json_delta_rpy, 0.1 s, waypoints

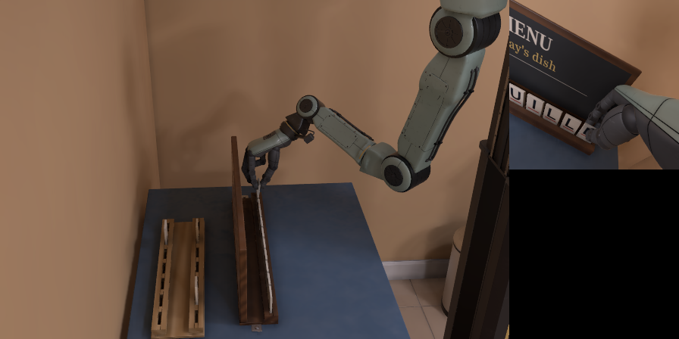R 500 -291 80, 14 17 -98, 99 -2 14, 0, tips 19 45 149, 30 65 150, 8 65 150, -14 52 67. Camera 616 1314 1060, -6 -86 -50, -100 6 0

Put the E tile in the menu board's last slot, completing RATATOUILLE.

{"arm": {"position": {"x": 4.0, "y": -0.3, "z": -8.0}, "grip": 0.01, "thumb": {"thumb_x": 1.2, "thumb_y": 10.2, "thumb_z": -3.4}, "index": {"index_x": -0.9, "index_y": -5.4, "index_z": -2.0}, "middle": {"middle_x": -0.4, "middle_y": -5.4, "middle_z": -2.4}, "ring": {"ring_x": 0.0, "ring_y": 0.1, "ring_z": 0.0}}}
